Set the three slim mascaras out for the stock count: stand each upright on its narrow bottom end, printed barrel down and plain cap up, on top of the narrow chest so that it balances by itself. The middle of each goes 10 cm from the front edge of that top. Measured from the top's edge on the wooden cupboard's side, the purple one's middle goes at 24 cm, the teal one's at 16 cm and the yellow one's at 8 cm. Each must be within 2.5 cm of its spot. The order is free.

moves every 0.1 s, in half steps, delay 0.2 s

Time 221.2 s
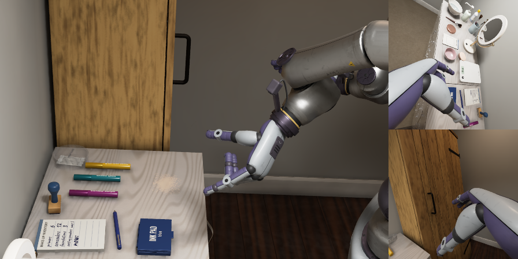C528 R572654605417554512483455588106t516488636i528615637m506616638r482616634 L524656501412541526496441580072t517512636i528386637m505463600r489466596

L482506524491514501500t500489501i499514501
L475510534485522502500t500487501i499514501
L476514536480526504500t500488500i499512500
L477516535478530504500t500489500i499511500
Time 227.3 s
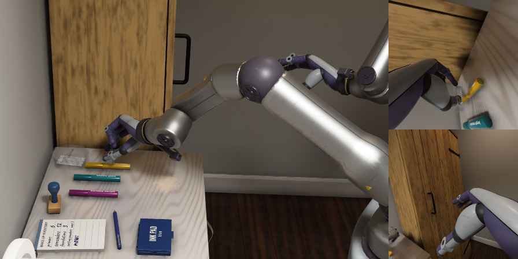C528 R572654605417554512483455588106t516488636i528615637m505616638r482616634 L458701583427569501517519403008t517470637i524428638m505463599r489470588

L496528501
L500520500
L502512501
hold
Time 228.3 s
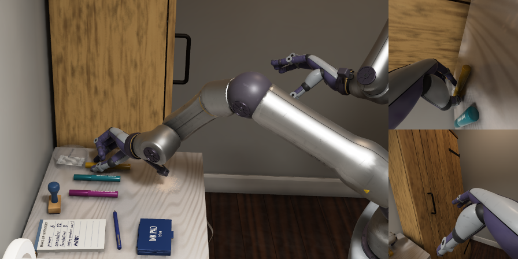C528 R572654605417554512483455588106t516488636i528615637m505616638r482616634 L453709582425566502515519403006t515469637i524429638m506463599r489470588

Lt502495500i500504500
Lt502495500i500504500
Lt502495500i500504500
Lt502495500i500505500
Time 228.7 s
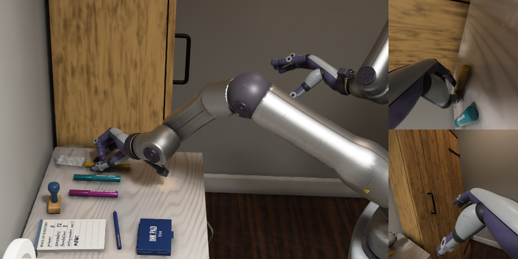C528 R572654605417554512483455588106t516488636i528615637m506616638r482616634 L453709582425566502515519403000t515465637i524434638m505463599r489470588

Lt502498500i500502500
Lt502494498i500504498m500501498r500500499
L503504499501500498500t502491497i499506497m500502495r500502495
L513502500500500492500
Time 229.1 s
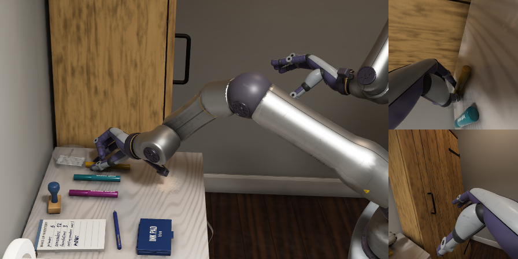C528 R572654605417554512483455588106t516488636i528615637m506616638r482616634 L453709582425566502515519403000t515464638i524436639m506463599r489470588

L528498498500502485500i499507498m500502495r500501495
L550498495500502479500m500502495r500501495
L564498491500500473500t502494499i500505499m500502495r500501495
L570498484499500470500t502495499i500504499m500502495r500501495
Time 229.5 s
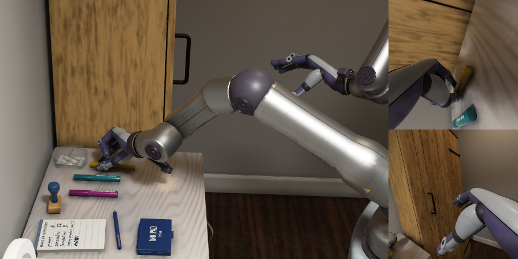C528 R572654605417554512483455588106t516488636i528615637m506616638r482616634 L457709581430572503515519403000t515463637i524436638m506463596r489471583

L570498478499502470500m500502495r500500497
L566500468499500470500t501495499m500502495
L558500462499500468500i499505498r500499500
L551500457501502469500t501494499i499506498m500502496
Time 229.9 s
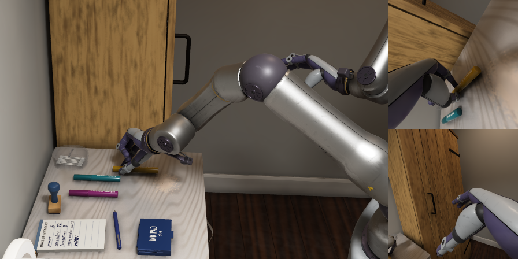C528 R572654605417554512483455588106t516488636i528615637m506616638r482616634 L473709577447585503518515403000t515463637i524435638m506465592r489472577

L543502455501500471500t502494499i500507498m500502495r500500499
L533502456501500475500t502493499r500500498
L525502460501500477500i499508497m500501495r500500496
L522502463500500479500t502493498
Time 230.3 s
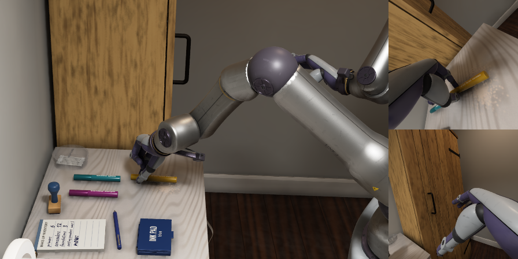C528 R572654605417554512483455588106t516488636i528615637m506616638r482616634 L484708568466594502521510403000t514462637i524436638m505465591r489471577

L517504466502500482500m500501495r500500497
L513504466502500482500i499507498m500501495
L511504470501500484500
L510504469501500484500m500502496r500500499
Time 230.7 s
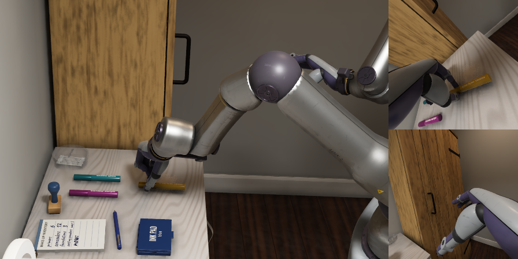C528 R572654605417554512483455588106t516488636i528615637m505616638r482616634 L489708560479598502523507403000t514462637i524436638m505465588r489471573

L509504465502502482500
L507504458503500476500
L507506450503500471500t503495499m500502497
L507506445500500466500
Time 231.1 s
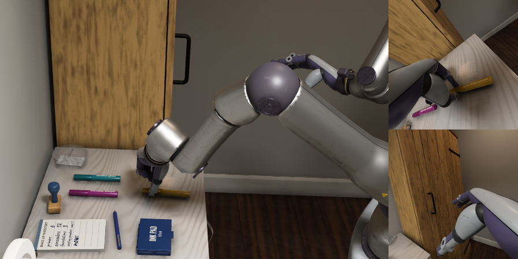C528 R572654605417554512483455588106t516488636i528615637m505616638r482616634 L491708553491600502524504403000t514461636i524435638m505466585r489471572

L505508445499498462500
L500510452501496463500
L498510460501496463500
L497510470502498461500
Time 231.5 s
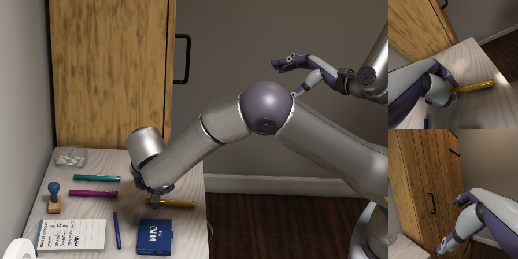C528 R572654605417554512483455588106t516488636i528615637m505616638r482616634 L493709543515599503526499403000t516462636i524435638m506468583r489471572

L496512478501496463500
L496512486500496466500
L499512491500498473500t499496499
L499512496501498484500
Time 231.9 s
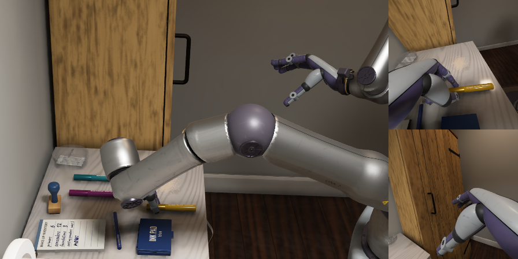C528 R572654605417554512483455588106t516488636i528615637m505616638r482616634 L493708537541591506528493404000t516460636i524434639m506468583r489471572

L501510496
hold
hold
L503498499500506508500t499494499i499514495m500500498r500500499
L504486499501510517500t500493498m500500497
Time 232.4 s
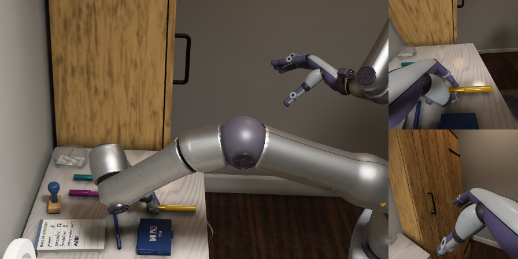C528 R572654605417554512483455588106t516488636i528615637m505616638r482616634 L493709537549587507529491405000t516460636i524434639m505468583r489471572

L504468499500512525500t500491498
L506454502501514532500t502492498i500507498m500500497r500501499
L506452502499512535500t503494499i500504499m500500499
L506458502501512536500m500500502r500500502
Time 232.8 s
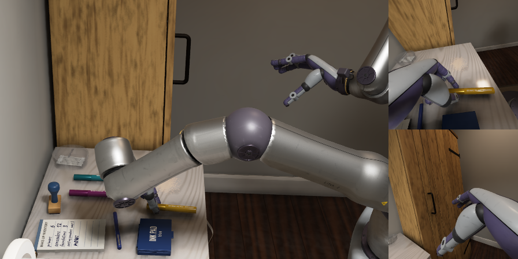C528 R572654605417554512483455588106t516488636i528615637m505616638r482616634 L493706537540592504524494403000t514463637i523438638m505468582r489471572

L506464502504512535500m500500503r500499504
L506468502504510535500t502494498m500500504r500499504
L506472500504508535500
L508474500506510535500
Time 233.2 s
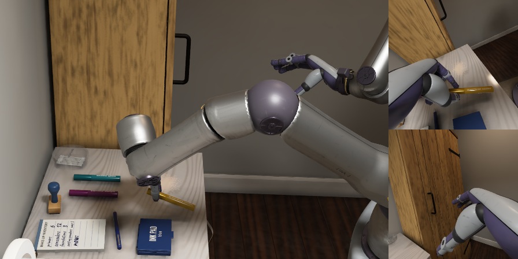C528 R572654605417554512483455588106t516488636i528615637m505616638r482616634 L494697537514599503516500401000t515463637i524436638m505467583r489472573

L508474500506510535500
L508478502506508535500
L508482507506508533500
L512484514507508532500
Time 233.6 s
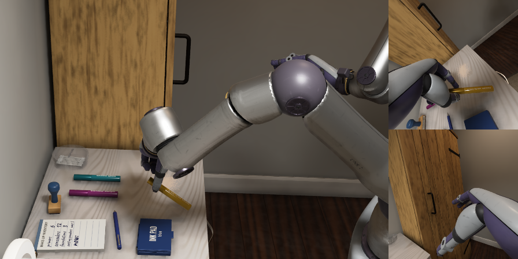C528 R572654605417554512483455588106t516488636i528615637m506616638r482616634 L494691537488599506508507401000t515463637i524436638m505467584r489471575

L515486526506506527500t501494499m500500502r500500501
L517490533505506525500
L519492540505506525500t500493499i499506498
L519492546505504525500
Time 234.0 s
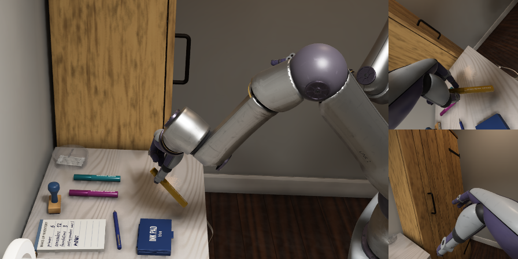C528 R572654605417554512483455588106t516488636i528615637m505616638r482616634 L496687540467594512501513401000t515463637i524436638m506467584r489471575

L519492554507504525500t500492498m500500501r500500499
L520494563508504528500t501491497i500508497m500500499r500500497
L518496577509506532500t501490497i499509497m500501497r500500496
L515498584508506534500t501490497i499510496m500501496r500501496
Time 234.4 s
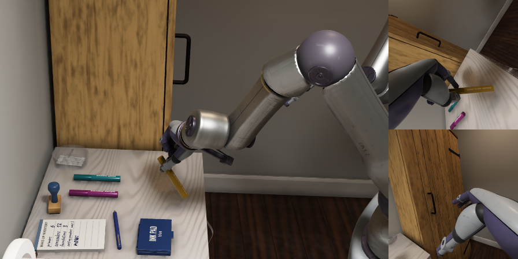C528 R572654605417554512483455588106t516488636i528615637m505616638r482616634 L500686550452586518494517402000t515463637i523437638m506467584r489471576

L508500588510506535500t501489497i499511496m500501496
L503500585512506535500t502489497
L496504579513506533500i499510496r500500499
L492506571513506533500t503492498i500507498
